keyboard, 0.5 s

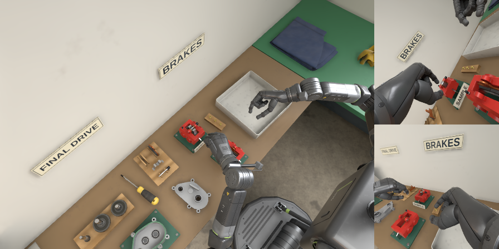R 264 909 520, -53 71 -47, -78 -18 60, 11, tips 15 28 124, 15 65 125, 6 44 75, -10 40 66, -22 39 60. L 86 941 406, -39 82 42, 12 50 -86, 10, tips 15 -29 124, 15 -64 125, 7 -44 74, -10 -40 66, -21 -39 60. Base. Camera 1904, -1 89 46, 100 1 0

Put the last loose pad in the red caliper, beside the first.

L> a33 r1 w2 i7 q17 l8 x1
